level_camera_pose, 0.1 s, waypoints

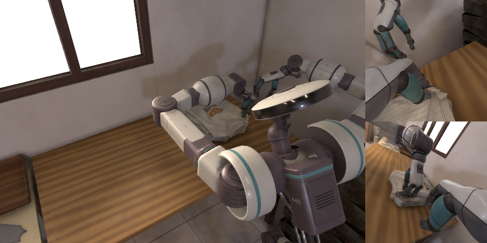R 462 795 1371, -23 97 -3, -97 -23 8, 40, tips 21 28 153, 30 88 155, 6 88 154. L 345 868 1275, -8 99 -7, -75 -11 -65, 1, tips 22 -44 154, 31 -64 155, 5 -66 155. Base. Camera 962, -2 58 81, 100 3 0
R615699593477597497403477508040t500500500i500500500m500500500 L586717569492599493425489435001t500500500i500500500m500500500 B500500500

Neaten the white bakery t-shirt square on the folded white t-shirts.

Rm500500499 L586716569493600493425490435000t504462484i497524489m501512494
